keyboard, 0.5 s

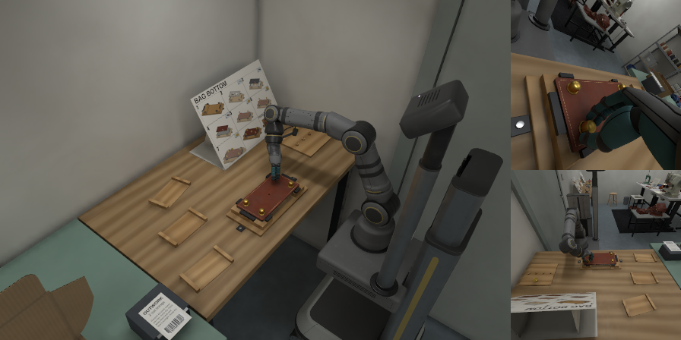R 82 949 1089, 0 100 1, -7 1 -100, 20, tips 13 23 105, 20 55 106, 5 56 105. Base. Camera 1006, 1 65 76, 100 -1 0

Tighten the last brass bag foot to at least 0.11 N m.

> a1 q9 x1
